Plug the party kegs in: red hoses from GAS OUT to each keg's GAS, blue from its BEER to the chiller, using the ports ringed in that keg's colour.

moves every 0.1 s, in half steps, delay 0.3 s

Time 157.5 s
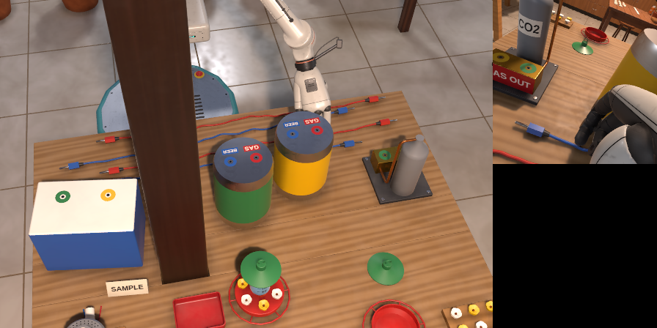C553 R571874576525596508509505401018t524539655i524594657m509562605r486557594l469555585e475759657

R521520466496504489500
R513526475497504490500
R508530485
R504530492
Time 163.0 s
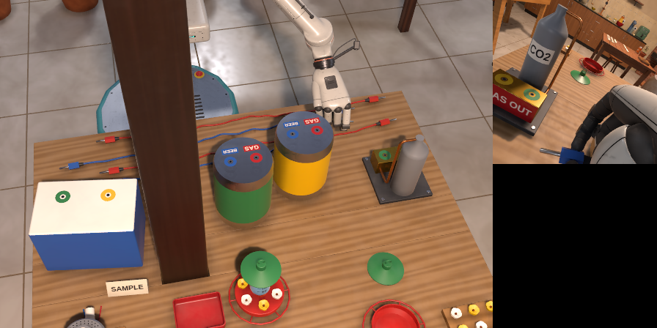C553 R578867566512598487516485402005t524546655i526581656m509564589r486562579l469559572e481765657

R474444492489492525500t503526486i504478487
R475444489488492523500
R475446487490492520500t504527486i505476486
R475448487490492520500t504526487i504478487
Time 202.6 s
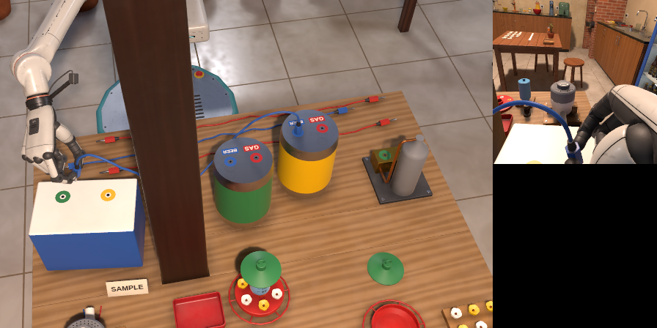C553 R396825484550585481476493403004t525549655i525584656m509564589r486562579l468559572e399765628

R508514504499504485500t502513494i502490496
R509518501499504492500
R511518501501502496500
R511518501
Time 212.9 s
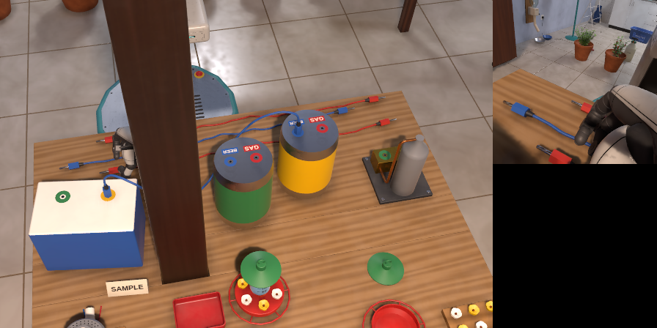C553 R406888538462591485463500593019t524538654i524594656m509562605r486557594l470555584e433792613

R486508496500502500500
R476520491500504500500
R477524493499504498500
R488520495497502499500
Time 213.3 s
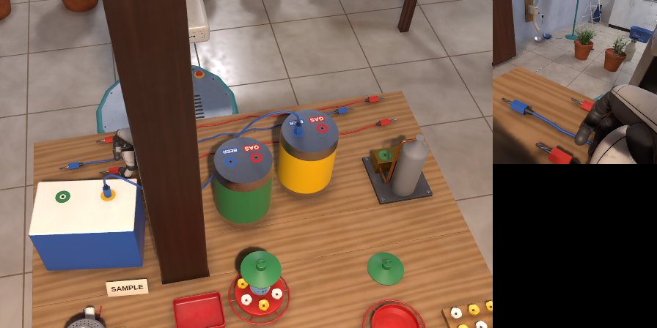C553 R407888538462591485463500593019t524538654i524594656m509562605r486557594l470555584e433791613

R496514499
R498508501
R498502501500500500500
hold
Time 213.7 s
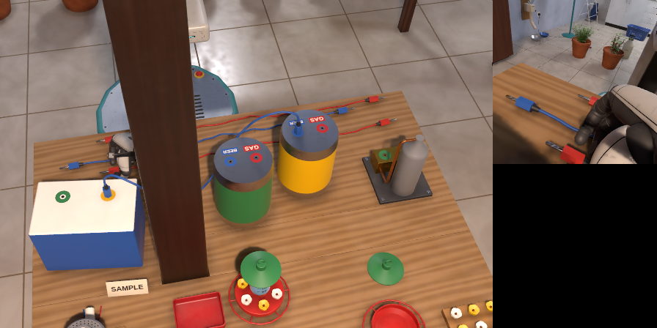C553 R402893536462592486466500594019t524538654i524594656m509562605r486557594l470555584e431797611

Rt500507500i500496500
hold
Ri500496500
R501500502i500496500
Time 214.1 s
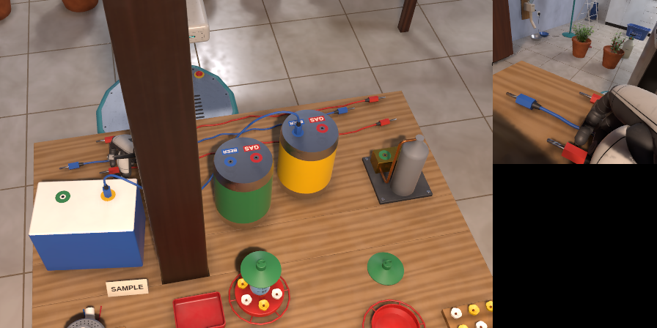C553 R402894536462591486466500594019t524538654i525594656m509562605r486557594l470555584e431798611

Ri501496500
Rt500501500i501496500
Rt500502500i501496500
Rt500503500i500495500
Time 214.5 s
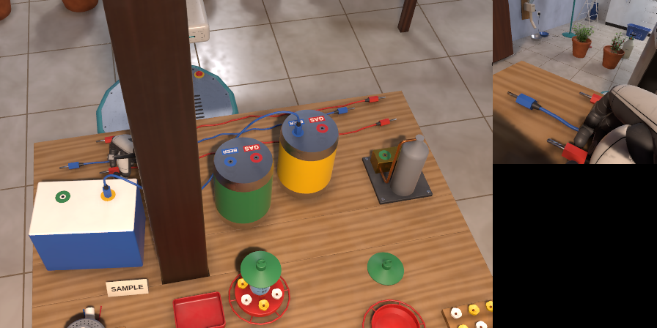C553 R402894536462591486466500594010t525545654i525590656m509562605r486557594l470555584e431798611

Rt500503499i500496499r500500499
Rt501513494i502487493m500500497r500500496l501501497
Rt503523489i505478488m500500495l501501496
Rt503524488i504477487r500500496
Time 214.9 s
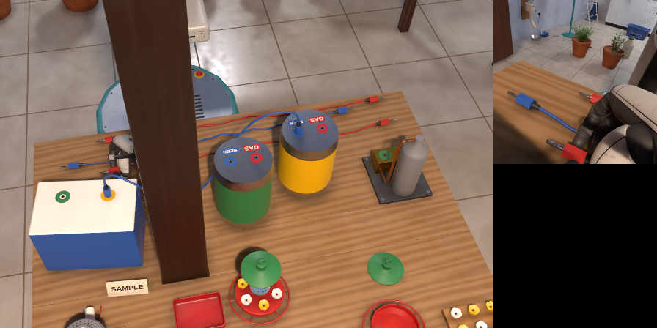C553 R402894536462591486466500594007t525546655i525587657m509562605r486557594l470555584e431798611

Rm500500495r500500496l501501496
Rt506523489i492483490m500500496r500500496
Ri495481489m500500496r500501496l500501497
Ri496480488m500500496r500501496l500501497
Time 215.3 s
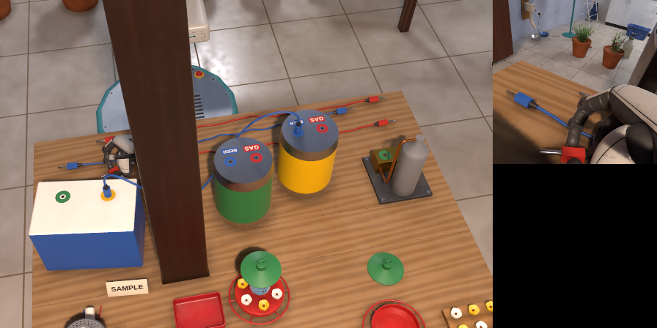C553 R402894536462591486466500594001t522550653i538581655m509562600r486557590l470556581e431798611

Rt507522488m500500496r500501496l500501497
Ri500478487m500500496r499501496l500501497
Rm500501496l500501497
Rr499502498
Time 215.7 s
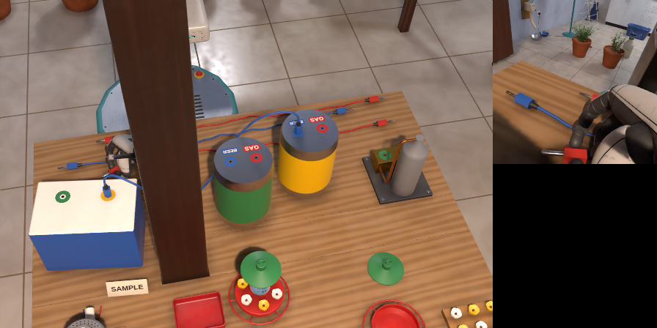C553 R402894536462591486466500594002t520550654i530583655m509562595r486558585l470558577e431798611

hold
R501496502
R503480503499502498500t506523488m500501499r500502499
R507462502497502497500t506521489i500481489
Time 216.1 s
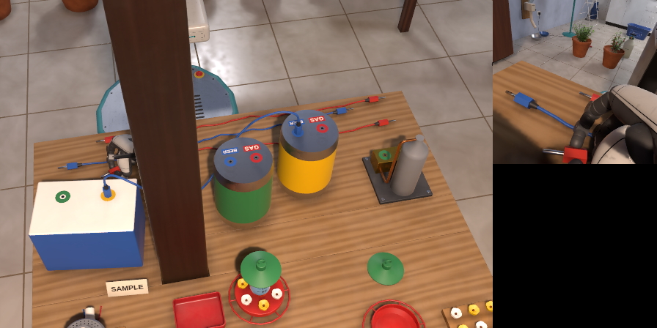C553 R402894536462591486466500594002t520550653i530583655m509563590r486559580l469559573e431798611

R516448503496504493500t505517492i499484492m500501499r500501498l500501499
R525444505496508489500t505512494i498488494m500501498r500501498
R530442501494512483500t505510495i498490495
R534442500491514478500t505514493i501487493m500499500
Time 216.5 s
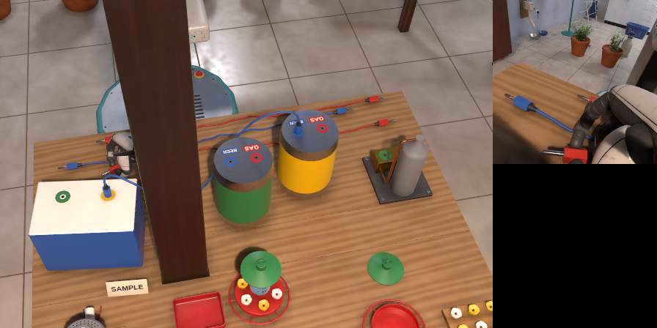C553 R404888536464592485467502594003t520550654i531583655m509564589r486561580l469559572e431792612

R539440498489514472500t504517492i502485492m500499501
R542440495488516470500t503515493i502487493r499500500
R546440492488516470500t503517492i502485492
R547440489486516469500t504520490i503483490l501499501
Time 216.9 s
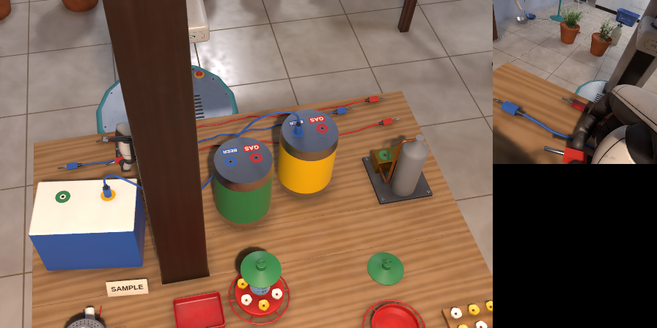C553 R410878536473595483475510596005t521548654i526583655m509565587r486562578l468560571e430785615

R548440486485516467500t504522489i504480489
R546438485486516469500t505525487i504479488
R548436486486514469500m500500501
R548434486484514470500i502480489
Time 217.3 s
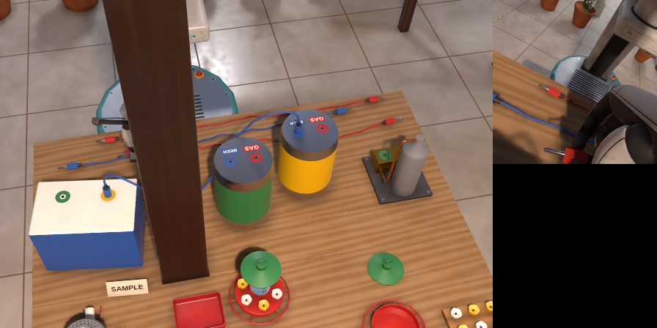C553 R422865533492597476491524597004t519548654i526582654m509564588r485562579l468560572e427776619

R546434485484516470500
R546434487486516469500
R546436487486516471500i500482490
R547438489487514473500
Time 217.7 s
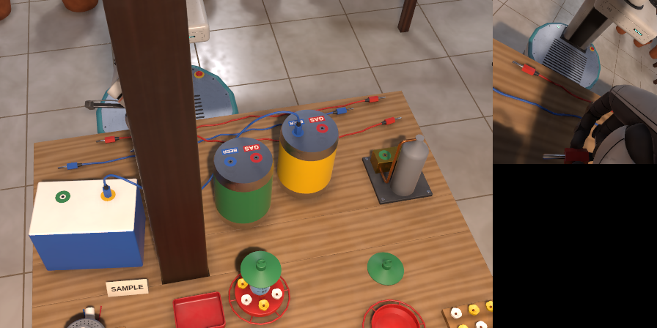C553 R433851529510593465509534594002t516549653i529581654m509564589r485561579l469559572e424767623

R549438488487514473500t509523488i502480489
R549442488486516471500
R547448489489514472500
R547452489489512472500
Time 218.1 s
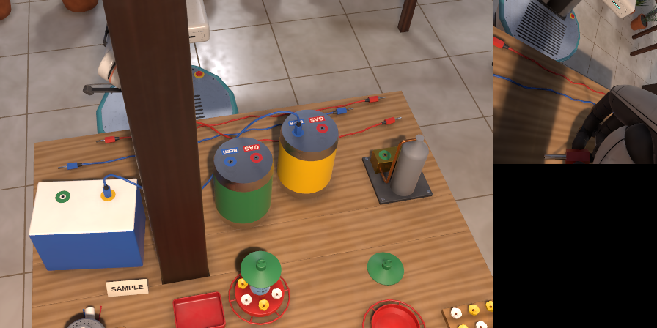C553 R445837526524586454528539588002t515549653i526582655m509564589r485561579l469559572e422760628

R551456488489512472500
R551460490491512471500
R553466487491510471500
R554470485489508472500
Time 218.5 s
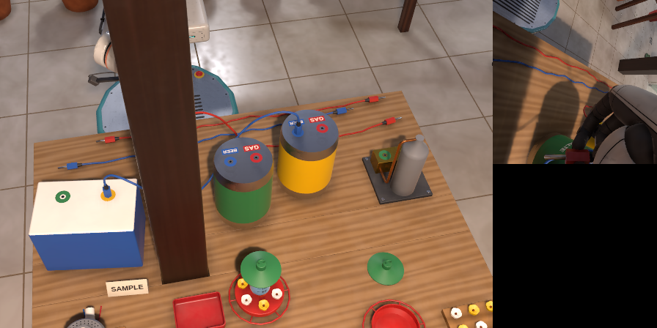C553 R456824522534576444545539580002t515549653i526582655m509564589r485561579l469559572e422755633

R554474485489508474500t508523488i504479487
R553478483489508474500
R555480482489510474500
R556482480489510474500i502481489
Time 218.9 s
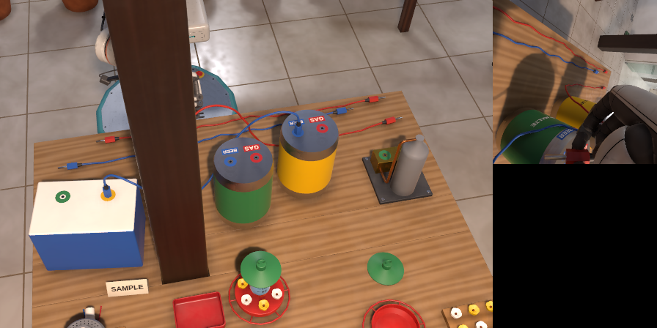C553 R469816518543564437559533574002t515549653i526582655m509564589r485561579l469559572e422752636

R556482480490510476500
R556486480493512477500
R558486479493514479500i505479488
R559488481496514480500
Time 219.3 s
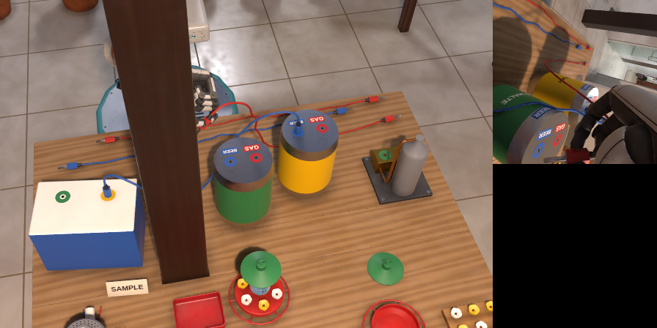C553 R483810513550550429571524566002t514549653i526582655m509564589r485561579l469559572e424751638

R560488483498514482500
R560490485499516484500
R557496488501516485500
R552502492502514487500
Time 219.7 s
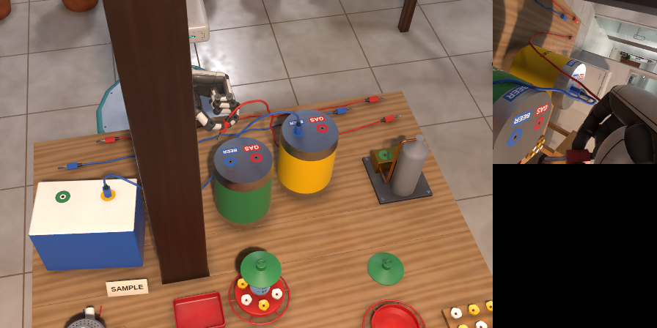C553 R496807508549541423580514558002t514549653i526581655m509564589r485561579l469559572e428751638

R544508494503512489500
R535516497501510491500
R525522500500508494500
R515526501501504496500
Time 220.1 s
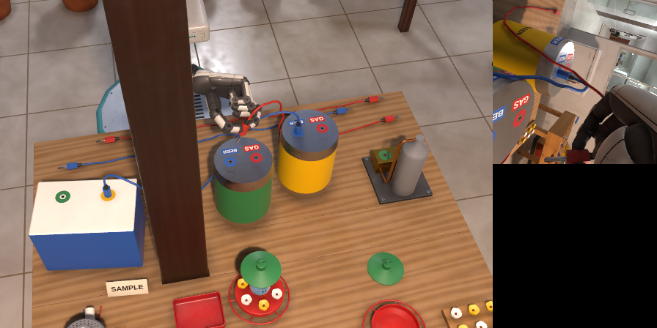C553 R507806505544538419587506550002t514549653i526581655m509564589r485561579l469559572e432751638

R509526501501502497500t513524489i504479489
R503522501t513522491i504482491m500500499
R501510502t512518493i503485493m500501498r500501498l500501499
Rt509513495i497490495
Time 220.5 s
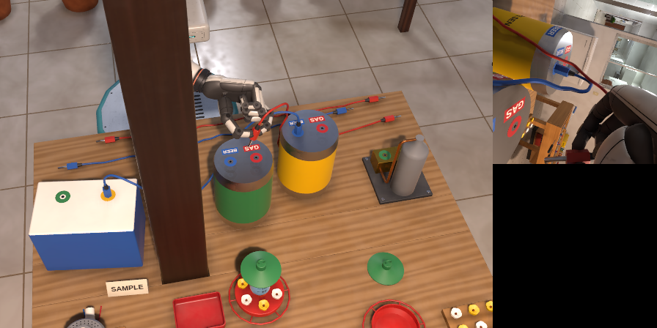C553 R513810504541537417590500544002t514549653i526581655m509564589r485561579l469559572e435752638

Ri494490496r500500499
Rm500500501
hold
hold
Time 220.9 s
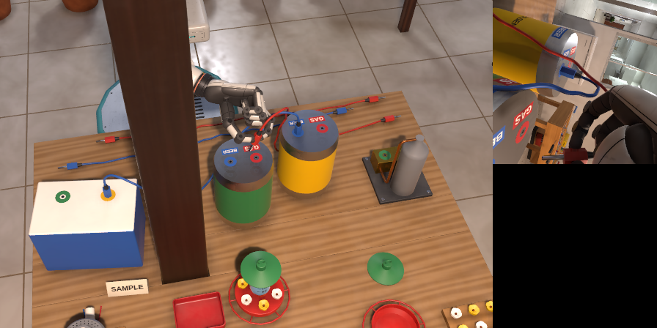C553 R514813504541537417590500544003t518549655i528582656m509565587r485562578l468560571e435753637

R497498503i502488494m500499501r500500501l501499501
hold
R496496501
hold
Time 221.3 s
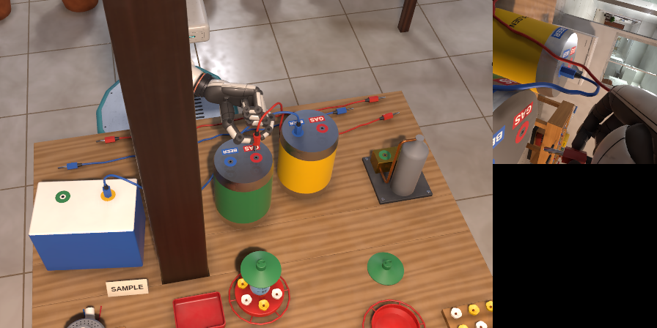C553 R514813504541537417590500544005t521548655i525583657m509565588r485561578l468560571e435753637

hold
hold
hold
R499508504505500496500
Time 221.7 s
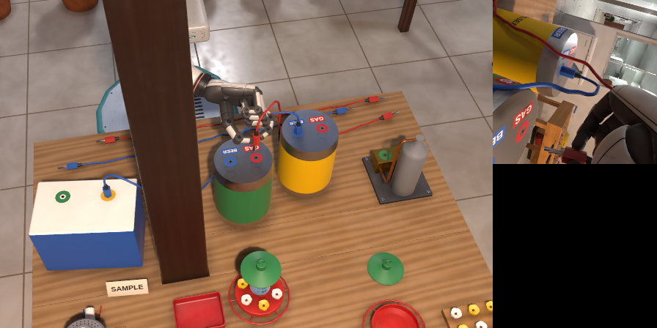C553 R513813504541537417590500544005t521548655i526583656m509564589r486561579l468560572e435753637

R500518506509500495500
R499522504510500497500
R501520504509500495500
R501524504509500495500
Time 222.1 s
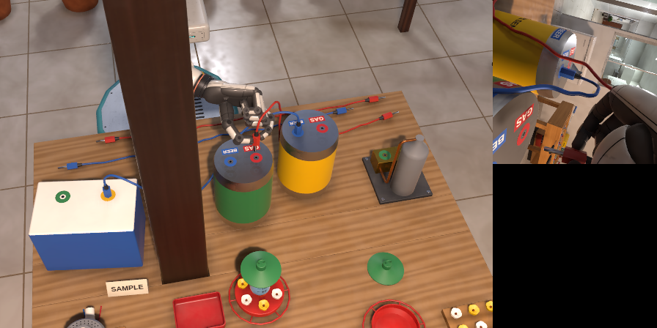C553 R514815504541539418590498544005t521548655i526583656m509564589r486561579l468560572e435753637

R499526504
R499520503502500499500
R499518503
R499518503
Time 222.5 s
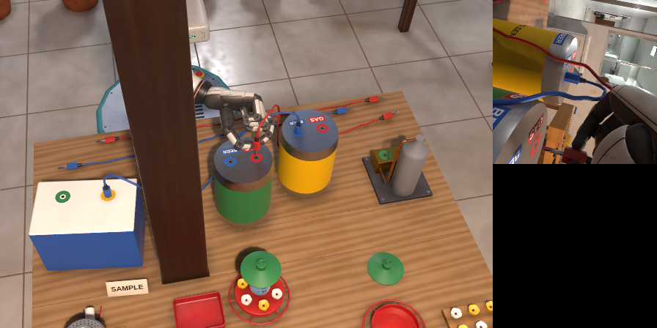C553 R514821505542543420590492543005t521548655i526583656m509564589r486561579l468560572e435755634

R499518503
R499510503
hold
Rt506518492i503485493
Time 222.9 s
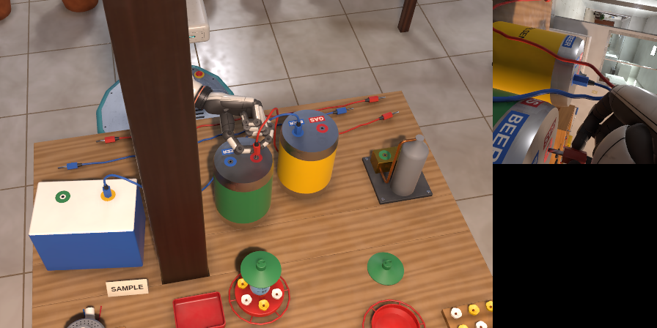C553 R514825505542543420590492543005t521548655i526583656m509564589r486561579l468560572e435757633

Rt506520490i503483491
Rt506523489i504481489
Rt506525488i504479488
Rt507527486i505477487
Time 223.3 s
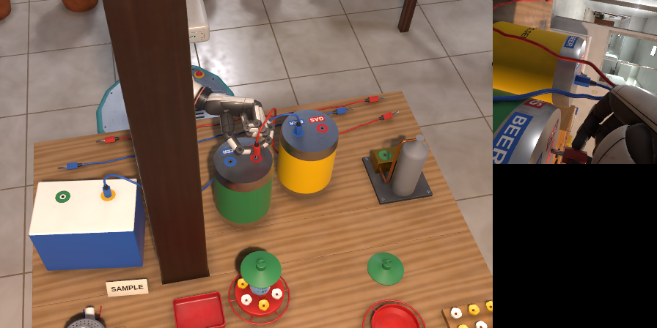C553 R514826505542543420590492543004t521548655i526582656m509564589r486561579l468560572e436757633

Rt507528485i503475485
hold
hold
hold
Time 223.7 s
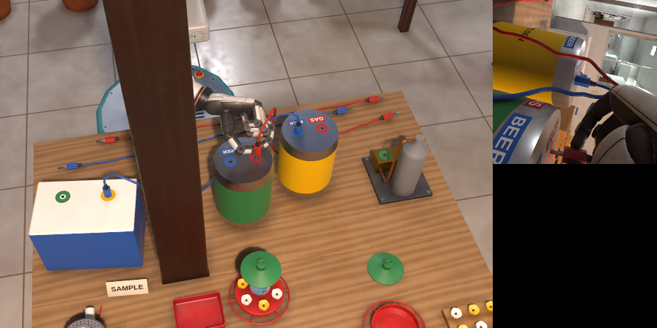C553 R514826505542543420590492543003t520549655i526582656m509564589r486561579l468560572e436757633

hold
R496502501
R496510499
R495518497i504476486
R496514499t507520490i503483491m500499504r500499502l501499502
R496506499t505505496i500497497m500499508r500498505l502497508
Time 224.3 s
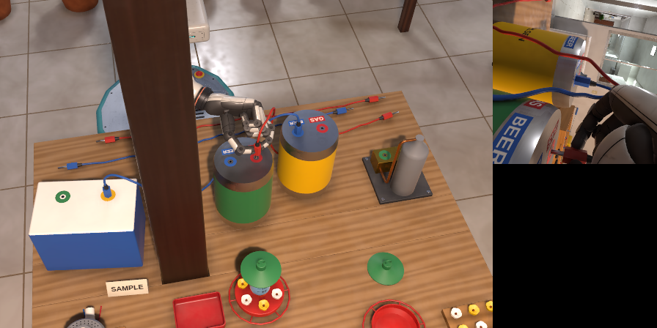C553 R514826505542543420590492543003t520549655i527582656m509564589r486561579l468560572e436757633

R496498501t504494500i498507500m500497512r500497511l501498508
Rt503493500i497509501m500498511r500498507l501498509
R499496503t502493500i497508501m499500508
R498490501t500497500i498504500r500500503l501499504
